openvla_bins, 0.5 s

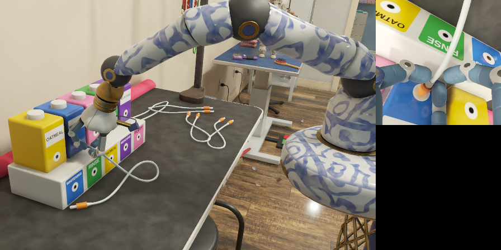R -268 67 975, -40 77 49, -41 33 -85, 15, tips 0 -17 132, 13 8 132, -11 7 132. Base. Camera 582, 7 -91 -40

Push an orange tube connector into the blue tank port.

134 119 122 128 127 127 44 128 127 128 127 128 128 125 129 128 128 128 128
